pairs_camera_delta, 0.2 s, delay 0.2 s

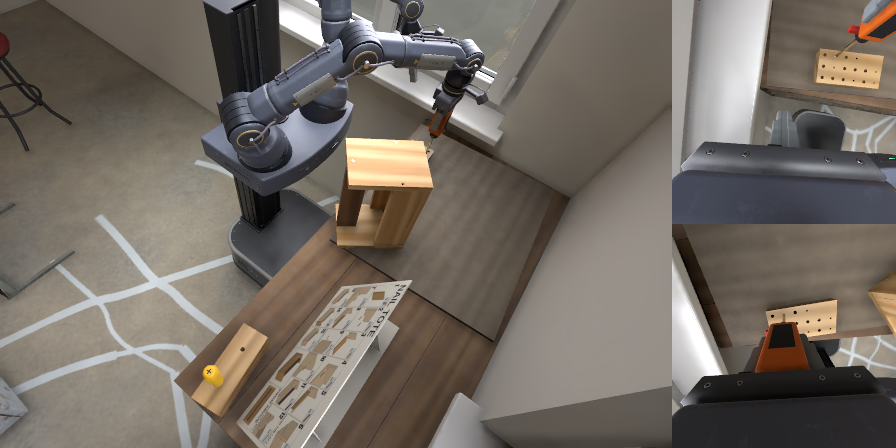R 323 -318 1147, -9 53 84, -61 64 -47, 42. L 263 -495 1239, 20 67 71, -54 68 -50, 0. Base. Camera 970, 9 -53 -84

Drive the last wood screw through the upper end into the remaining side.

R: position x=+0 y=+0 z=+0 rotation rx=+0.0 ry=-0.2 rz=+0.1 grip=-10 | L: position x=+0 y=+0 z=+0 | base forward=+0 left=+0 turn_left=+0.0
